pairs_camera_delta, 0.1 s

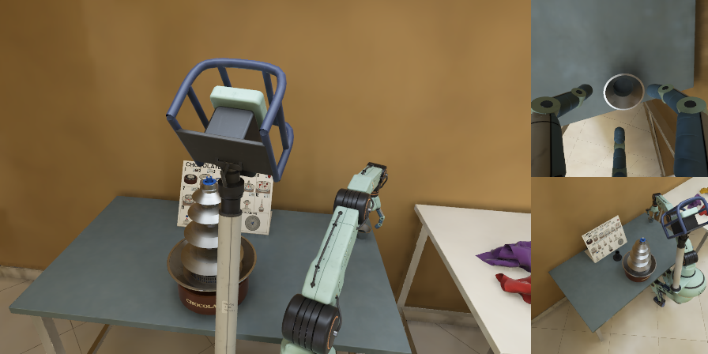R 437 200 1434, -2 87 50, 81 -28 52, 87, tips 0 -51 147, 45 26 146, -45 26 146. Base. Camera 913, 4 -88 -47

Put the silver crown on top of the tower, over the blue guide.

position x=+0 y=+13 z=+14 grip=+1 thumb thumb_x=+0 thumb_y=+0 thumb_z=+0 index index_x=+0 index_y=+0 index_z=+0 middle middle_x=+0 middle_y=+0 middle_z=+0 | base forward=+0 left=+0 turn_left=+0.0
